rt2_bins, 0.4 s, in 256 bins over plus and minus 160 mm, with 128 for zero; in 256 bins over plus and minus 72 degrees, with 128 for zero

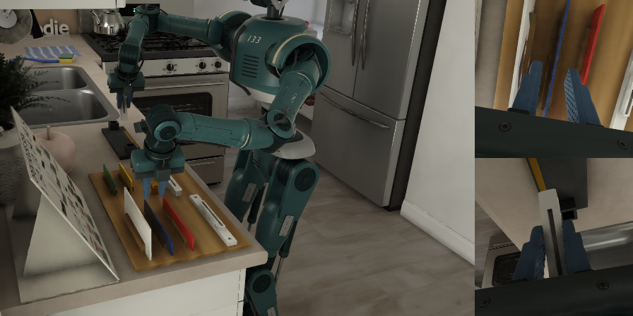R 452 -211 129, 0 -42 -91, 100 -1 0, 19. L 546 411 122, -1 -35 -94, -100 2 1, 26. Base. Camera 880 1464 696, -42 -81 -40, -90 44 6

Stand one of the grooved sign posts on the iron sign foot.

0 140 81 116 107 128 128 255 128 128 128 128 128 128 195 128 128 128
